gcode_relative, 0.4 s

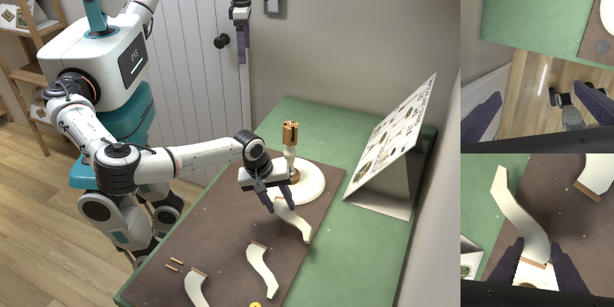R 583 -245 880, 30 16 -94, -95 3 -30, 48. L 432 297 1098, 0 0 -100, 0 -100 0, 128. Base. Camera 598 -972 1652, -15 77 -62, 99 14 -8

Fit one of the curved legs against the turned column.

T1 G91 G1 X6.1 Y0.3 Z23.7 A5.4 B-14.6 C5.5 S38.4
